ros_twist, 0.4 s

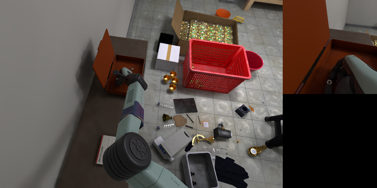R 645 446 2, 1 57 -82, 100 -1 0, 6, tips 18 31 106, 18 59 108, 7 43 66, -10 41 59, -22 40 53. Camera 121 285 807, 49 1 -87, 13 -99 6

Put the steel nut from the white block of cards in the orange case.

twist: {linear: {x: 0.000, y: 0.000, z: 0.014}, angular: {x: 0.00, y: 0.00, z: 0.00}}
gripper: {position: 0.007}
thumb: {thumb_x: 0.000, thumb_y: 0.002, thumb_z: -0.001}
index: {index_x: 0.000, index_y: 0.000, index_z: 0.000}
middle: {middle_x: 0.000, middle_y: 0.000, middle_z: 0.000}
ring: {ring_x: 0.000, ring_y: 0.000, ring_z: 0.000}
little: {little_x: 0.000, little_y: 0.000, little_z: 0.000}
